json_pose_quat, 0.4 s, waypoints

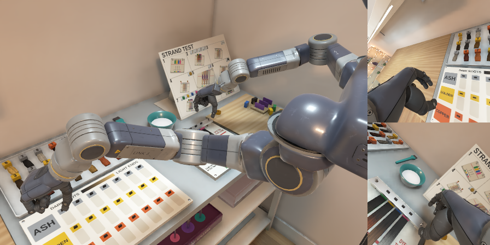R 596 -142 78, 1 -1 -100, 98 17 1, 40, tips 15 9 124, 15 84 126, 7 43 74, -10 41 63, -22 40 57. L 454 525 171, 0 0 -100, -71 -70 0, 34, tips 15 -23 124, 24 -71 125, 6 -71 125, -10 -40 66, -22 -39 60. Base. Camera -43 627 692, 58 -59 -56, -70 -72 3
{"right": {"position": [0.596, -0.142, 0.078], "rotation": [0.005, 0.642, 0.766, -0.001], "gripper": 0.040, "thumb": [0.015, 0.009, 0.124], "index": [0.015, 0.084, 0.126], "middle": [0.007, 0.043, 0.074], "ring": [-0.010, 0.041, 0.063], "little": [-0.022, 0.040, 0.057]}, "left": {"position": [0.454, 0.525, 0.171], "rotation": [0.001, 0.923, -0.384, 0.001], "gripper": 0.034, "thumb": [0.015, -0.023, 0.124], "index": [0.024, -0.071, 0.125], "middle": [0.006, -0.071, 0.125], "ring": [-0.010, -0.040, 0.066], "little": [-0.022, -0.039, 0.060]}, "base": [0.000, 0.000, 0.000]}

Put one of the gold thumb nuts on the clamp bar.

{"right": {"position": [0.598, -0.153, 0.076], "rotation": [0.005, 0.633, 0.774, -0.001], "ring": [-0.010, 0.041, 0.066], "little": [-0.022, 0.040, 0.059]}, "left": {"position": [0.455, 0.525, 0.171], "thumb": [0.015, -0.022, 0.124], "index": [0.024, -0.071, 0.126], "middle": [0.006, -0.072, 0.125], "little": [-0.021, -0.039, 0.060]}}
